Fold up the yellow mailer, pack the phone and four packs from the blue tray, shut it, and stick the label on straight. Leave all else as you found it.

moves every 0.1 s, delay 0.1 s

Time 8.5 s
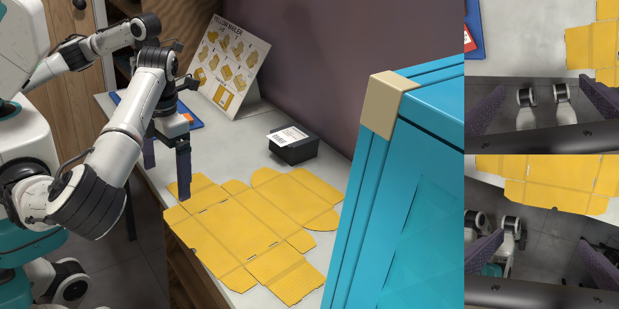C535 R466646430500600500563500423128e451600359 L448654509500600500564500423128e390620544

hold
R500498500 L500498500
R500493500e500493500 L500493500e500493500
R500485500e500485500 L500485500e500485500
R500479500e500480500 L500479500e500480500
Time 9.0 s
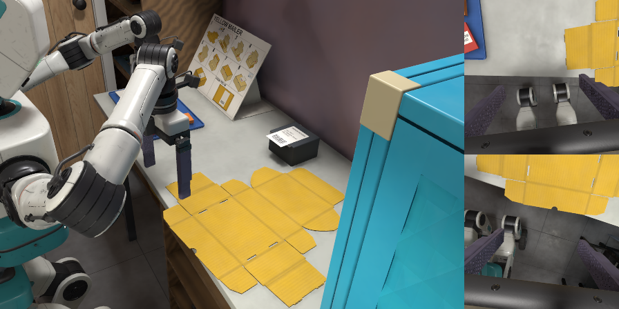C535 R466644430500600500563500423128e451599359 L448652509500600500564500423128e390618544

R500475500e499477501 L500475500e500477498
R500477500e499478501 L500477500e500478499
R500479500e500480500 L500479499e500480500
R500481500e500480500 L500480500e500480500
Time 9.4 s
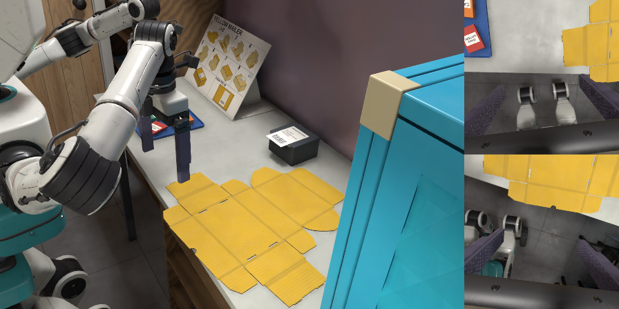C535 R466633430500600500563500423128e451589360 L448642509500600500564500423128e390608543

R500481500e500481500 L500481500e500480500
R500482500e500482500 L500482500e500481500
R500482500e500482500 L500482500e500482501
R500482500e500481500 L500482500e500482501
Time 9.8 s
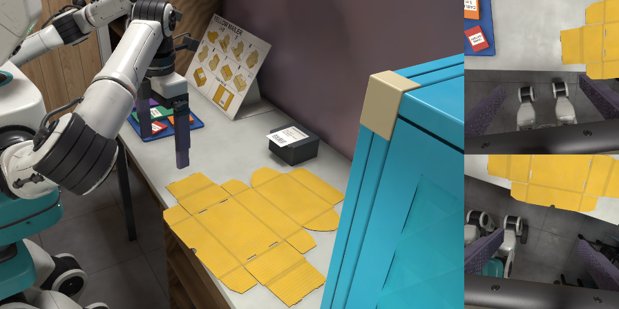C535 R466624430500600500563500423128e451578360 L448632509500600500564500423128e390598543

R500481500e500481500 L500481500e500481500
R500482500e500482500 L500481500e500481500
R500486500e501483499 L500485500e500484502
R500492500e502489498 L500493500e500490503
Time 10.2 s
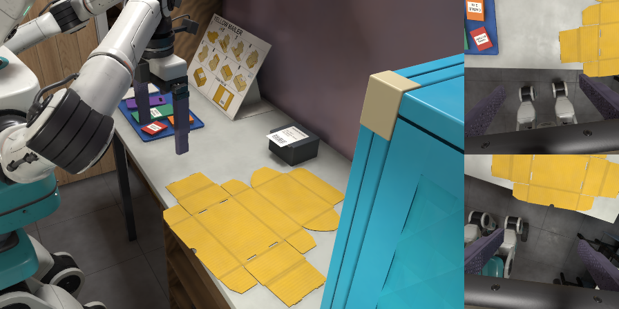C535 R466616430500600500563500423128e451570360 L448624509500600500564500423128e390589544

hold
R500500500
hold
hold
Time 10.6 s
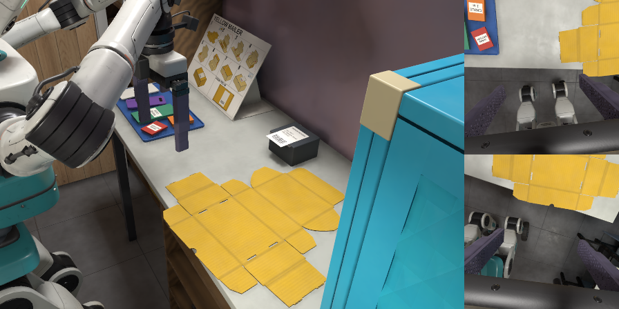C535 R466615430500600500563500423128e451569359 L448624509500600500564500423128e390589544

L500499500
hold
R498501502501500501500
R496502505503501503500
R493504509504501504500e499501498
R490505513506501506500e497500498
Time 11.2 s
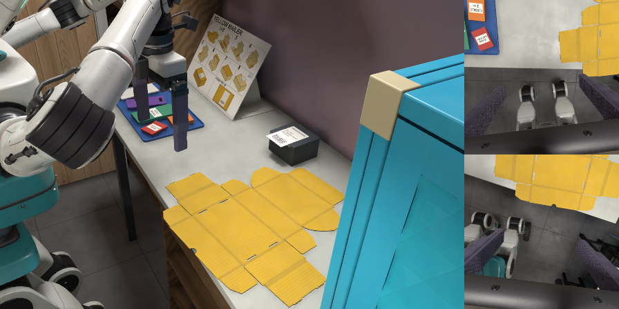C535 R465616431497600503563504422128e451570359 L448624509500600500564500423128e390589544

R486504516508502508500e498502496
R484504519510503510500e499504495
R482503523512505511500e499505495
R481501527513506513500e499506494
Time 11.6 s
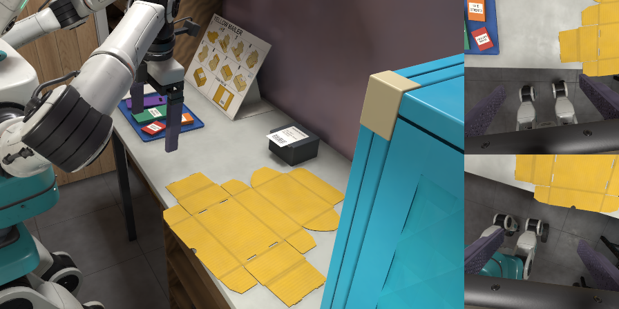C535 R460618438487598514559520422128e451570358 L448623509500600500564500423128e390589544

R479497529515507515500e499507494
R479493532516509517500e499508493
R480488535517511519500e499508494
R483483537518513521500e499509493
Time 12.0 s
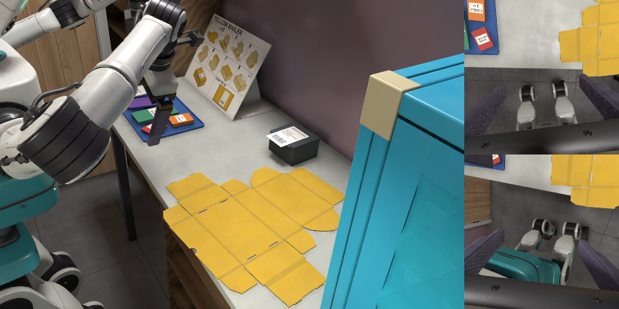C535 R451617451469587538542549424128e450573355 L448624509500600500564500423128e390589544

R489477538518516523500e500511492
R496472538518518525500e500511493
R506468537519520527500e500514492
R519464535519523529500e502518491
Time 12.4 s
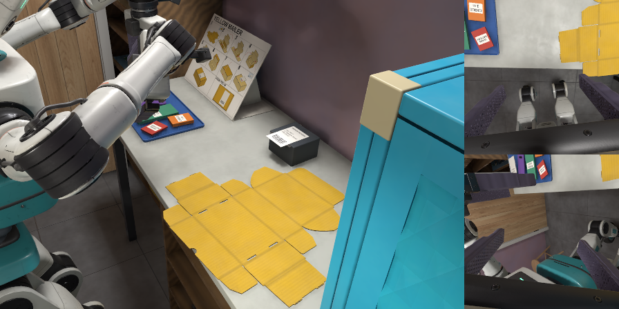C535 R446605470455554571497579438128e450578352 L448624509500600500564500423128e390589544

R532464531519525531500e504521492
R544468525517527532500e504523493
R556476519515528534500e505525494
R565488513512529536500e506525495
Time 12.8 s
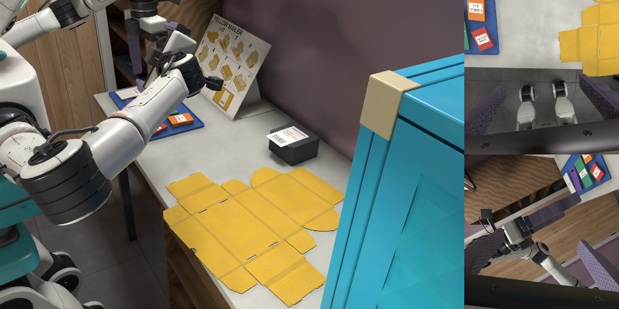C535 R462591483473512596440575473128e452588349 L448624509500600500564500423128e390589544

R570505506508529538500e506525496
R570524501505529539500e506525497
R566544496501529541500
R557563492497527542500
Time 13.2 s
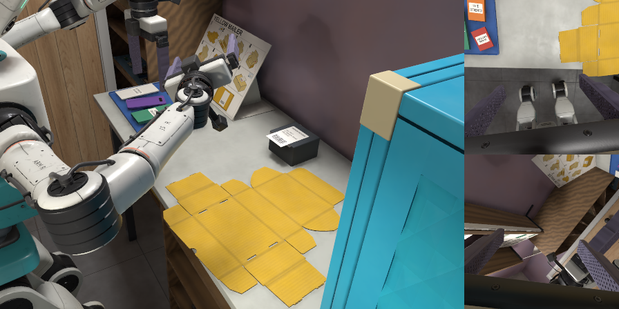C535 R489594484510497599407536510128e454596348 L448624509500600500564500423128e390589544

R542579489493525542500e508524504
R524592487489522542500e508524503
R507596484486520542500
R498583483487519542500
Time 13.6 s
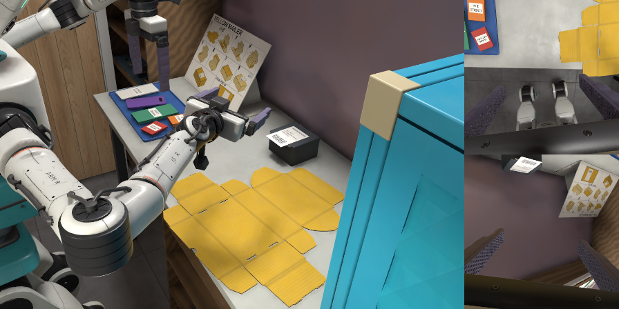C535 R508633479542529586418471550128e458609350 L448624509500600500564500423128e390589544

R497557486492519539500e510520510 Le500501500
R497534491495519534500e512515513
R494524494495518532500e513513515
R487522496494515530500e513511515
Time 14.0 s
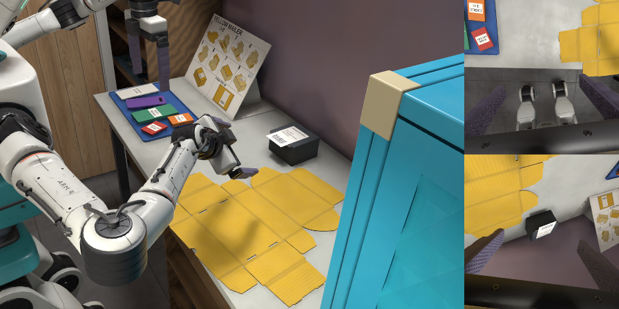C535 R507654474539558572456443570128e461615353 L448624509500600500564500423128e390589544

R481519496493513527500e513507517
R477514496491512525500e514502518
R475510495490510523500e513502518
R474506494489508521500e513499519
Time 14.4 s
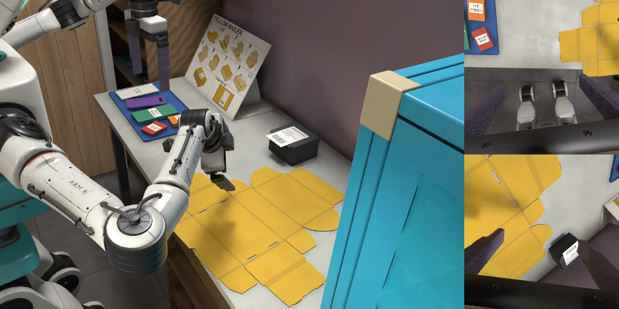C535 R499663472523578558498441581128e467618360 L448624509500600500564500423128e390589544

R473503492488508518500e512496518
R475500490488507516500e511494518
R476498489488505514500e509493514
R478495488488504512500e508493514
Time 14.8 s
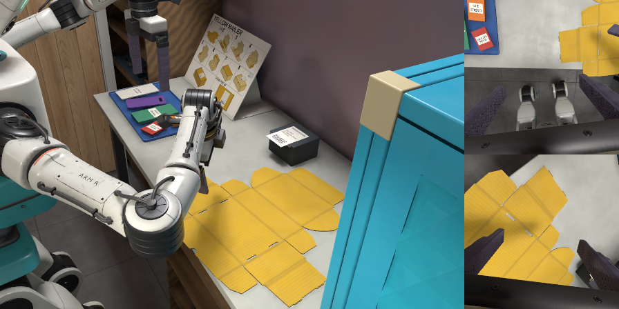C535 R486664468502592539526462589128e473616370 L448624509500600500564500423128e390589544

R480493487488504510500e508490515
R483493487488504508500e507491514
R486492487489503506500e506492512
R488492488490502505500e505491510
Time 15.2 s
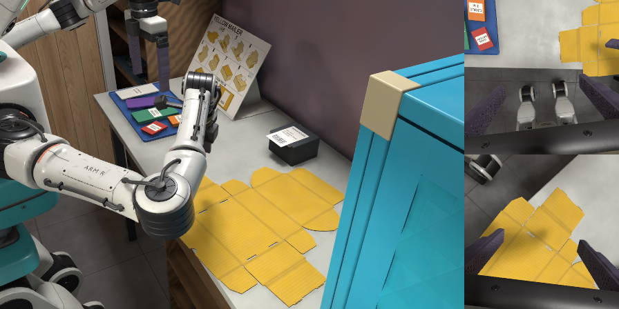C535 R478661463490597522536483592128e476612375 L448623509500600500564500423128e390589544

R490492489491502504500e505493508
R492493491493502503500e502494507
R494494492494502502500e501495505
R496495494496501502500e501495504
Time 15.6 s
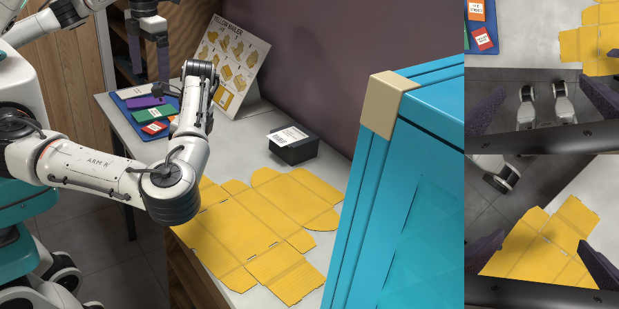C535 R473658458485598511540496592128e478609378 L448624509500600500564500423128e390589544

R497497497497500501500
R499499498
hold
hold
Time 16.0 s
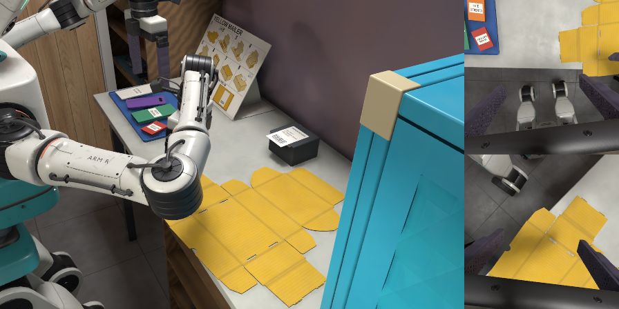C535 R472657457484599507540500592128e478608379 L448624509500600500564500423128e390589544

hold
B500500497
B500500490
B500500479
B500500467
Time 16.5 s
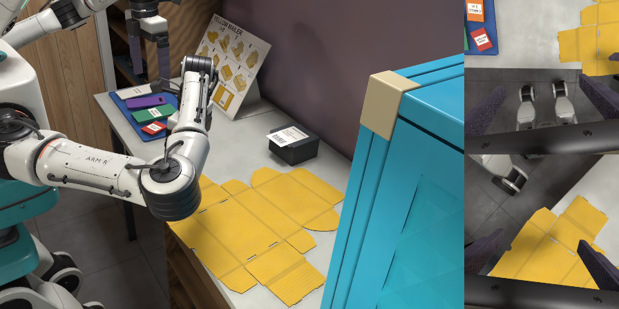C535 R472657455484599507541500591128e477608377 L449624508500600500563500422128e391589543

R500500499 B500500457
R500500499500501500500 L500500499 B500500449
L500500499 B500500441
B500500434
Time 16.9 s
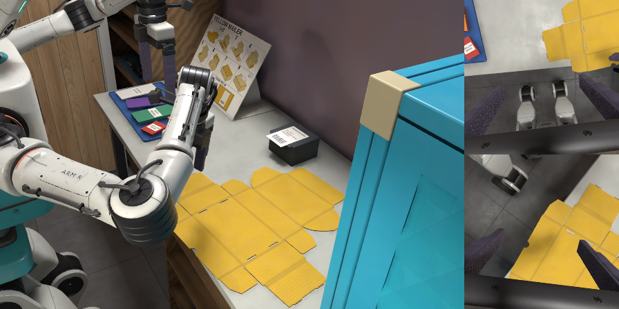C535 R473657440486599509553500585128e467608363 L456624496500600500552500415128e403589538

R500500499 L501500499 B500500429
B500500426
B500500425
B500500425
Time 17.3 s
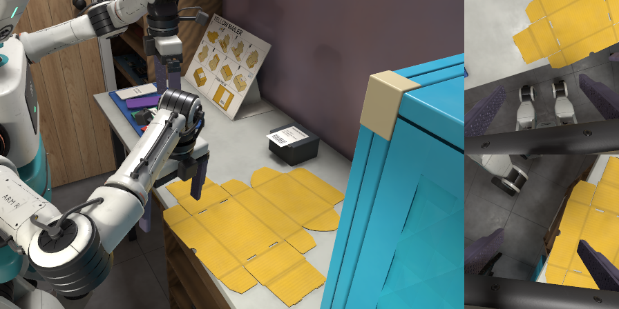C535 R468657412488599512572500569128e440608335 L465624470500600500530500404128e427589522

B500500426
B500500429
B500500435
B500500442
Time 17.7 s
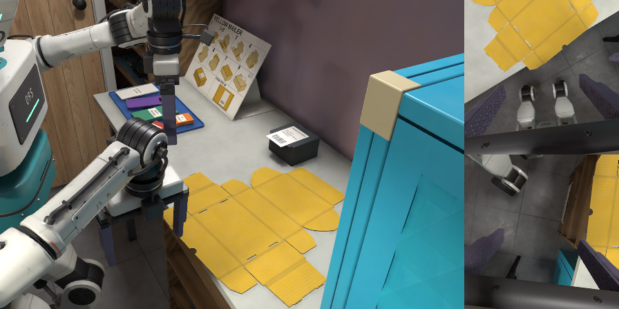C535 R457657388491599515586500551128e414608320 L468624445500600500507500400128e442589505

B500500449
B500500458
L500500501 B500500468
R501500501 B500500479
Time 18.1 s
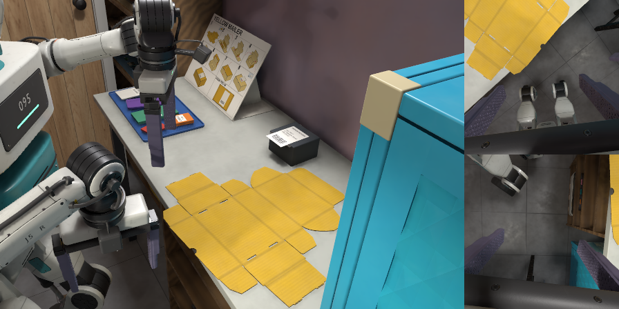C535 R448657374494599516593500538128e396608314 L467624429500600500492500400128e449589493

L500500501 B500500490
R501500501 L500500501 B506500498
R500500501 B519500501
B535500501
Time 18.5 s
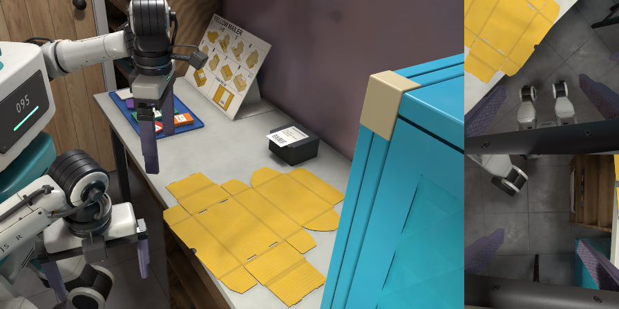C535 R446657372494599516594500535128e395608313 L466623426500600500490500401128e451589492

B547500500
B551500499
B547500499
B536500500
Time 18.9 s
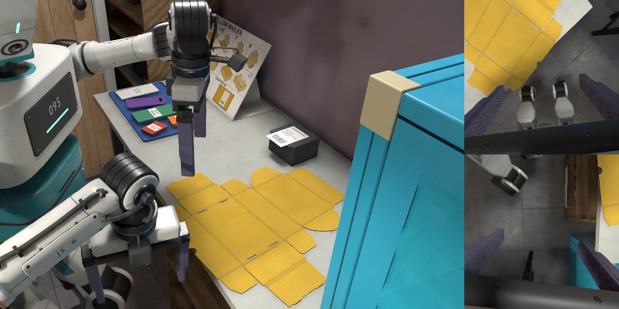C535 R466657370494599516594500535128e414608311 L486624424500600500490500401128e469589490

B520500500
B505500504
B498500516
B498500533
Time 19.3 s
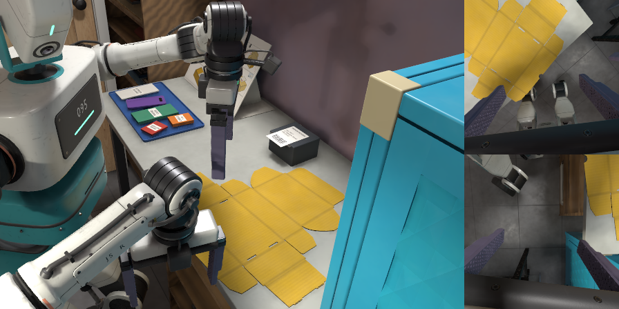C535 R477657369493599516593500536128e425608310 L497624423500600500490500400128e480589489

R502500501500499500500 L502500502 B500500548
B501500558
R500500501 L500500501 B500500561
B500500558
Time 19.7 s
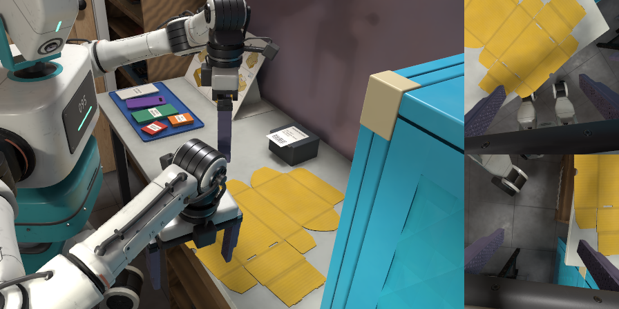C535 R487657384491598515586500551128e449608320 L498624441500600500506500400128e469589505

B500500549
B501500535
L500500499 B501500517
R500500499
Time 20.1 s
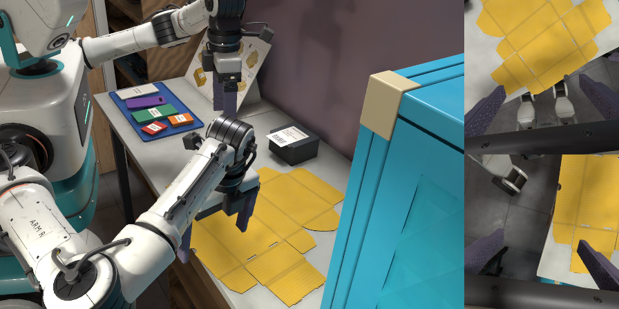C535 R493657398489599513579500562128e461608327 L497624456500600500519500402128e462589514

R500500498 L500500498
hold
hold
R513510509500500500460 L505518505498509495460e497502520
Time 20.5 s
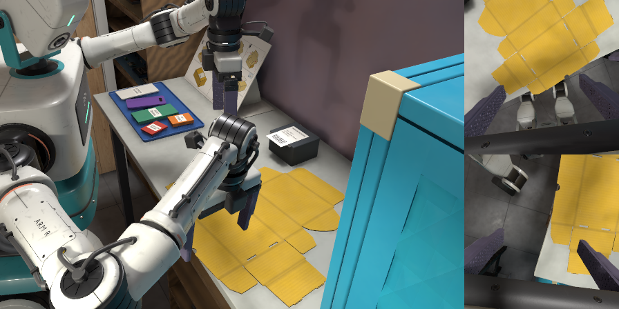C535 R494657398489599513579500562128e462608327 L497624456500600500519500402128e462589514

R525519517500500500460 L510535510497518491460e493504537
R529523521500500500460 L512542514496521491460e491505540
R529523520 L512541512496522490500e492515537
R529522520500500499460 L511540510496522490460e493524533
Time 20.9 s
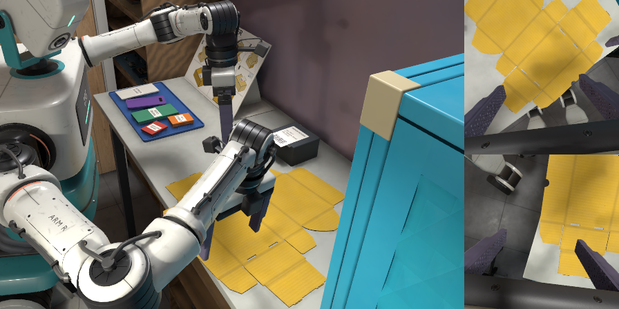C535 R502664404489598514578501562109e468610333 L501636459510599495497495400120e460590526

R529522520500500499472 L511540511496521490462e493533530
R529522520 L511540511496521490500e490535530
R529523520 L511539510496521490500e487534529
R529523520 L511539511497521489500
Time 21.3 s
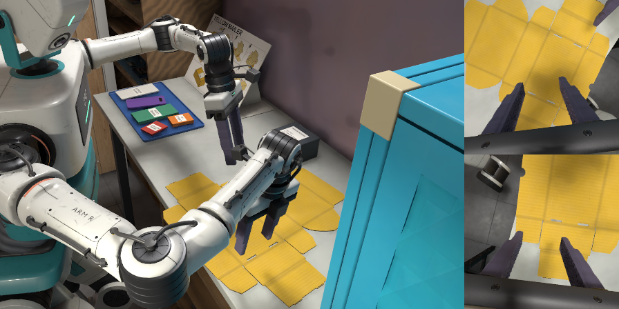C535 R515673413489598514578501562060e477614344 L506654464522596483463492407060e456604540

R528523520 L510539511497521489500
R520525514 L509540510496521490500
R512527507 L509540509496520490500
R505528502 L508541508497516492500
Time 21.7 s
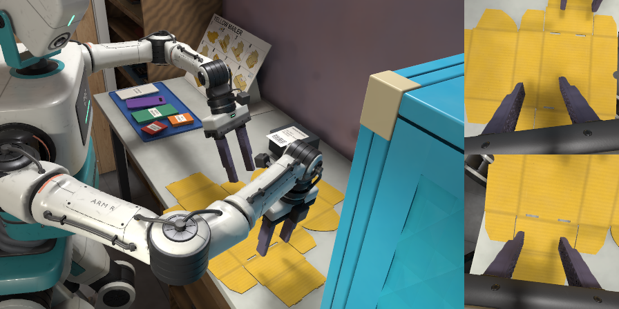C535 R527686421488598513578501562060e483620358 L511674469530590467431496428060e447621553

R501527501 L505541506498511494500
R500521500 L502539503499506497500e493517502
R500515500 L501534501e497512499
R500511500 L500525499
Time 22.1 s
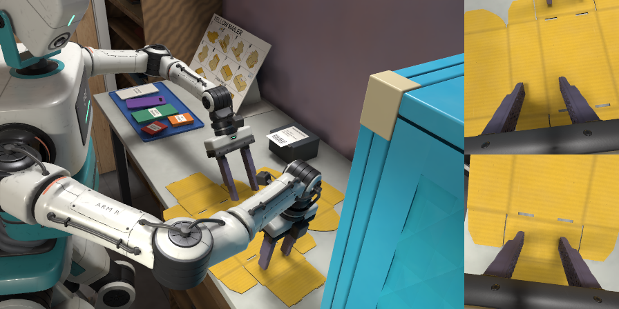C535 R528695421489598514578500562060e483624358 L513690471531587461421500438060e444628555

R500511500 L500517500
R500512500 L500511500
hold
R499512500
